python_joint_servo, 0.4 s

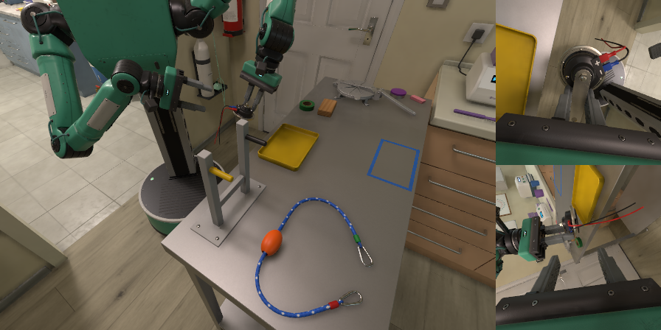R joints 42 0 -53 113 -122 66 80, 419 234 169, -1 91 -41, -1 -41 -91, 59. L joints -16 134 -9 123 -31 42 -35, 427 373 132, -1 -36 -93, -60 -75 30, 19. Torso joints 655. Camera 1074 245 505, -71 13 -70, 20 98 -2
right.servo_j([0.725, 0.008, -0.924, 1.976, -2.137, 1.158, 1.399])
right.gripper.move(0.059)
left.servo_j([-0.283, 2.346, -0.163, 2.141, -0.538, 0.736, -0.607])
left.gripper.move(0.019)
torso.move(0.655)

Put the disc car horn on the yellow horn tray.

right.servo_j([0.740, 0.117, -0.829, 2.118, -2.033, 1.235, 1.437])
right.gripper.move(0.060)
left.servo_j([-0.362, 2.350, -0.017, 1.990, -0.902, 0.908, -0.429])
left.gripper.move(0.000)
